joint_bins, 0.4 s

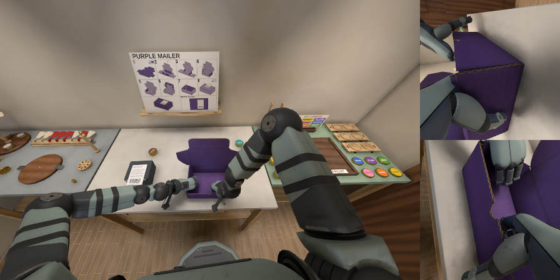R joints 108 2 26 119 19 32 -19, 372 -80 24, -18 -13 -98, 87 44 -22, 76, tips 13 -5 104, 17 84 105, 3 84 105, -11 84 102. L joints 67 43 66 106 -2 17 -164, 461 54 28, 64 -8 -76, 9 100 -3, 16, tips 13 -23 104, 17 -52 105, 4 -49 105, -10 -49 102. Torso joints 774. Base. Camera 124 -9 726, 66 -8 -75, -11 -99 0

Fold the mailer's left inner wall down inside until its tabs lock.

128 128 128 128 128 128 128 254 128 128 128 128 128 128 128 128 128 128 128 128 126 126 127 124 125 126 127 2 126 127 128 128 129 128 128 128 129 128 128 128 128 128 128 128
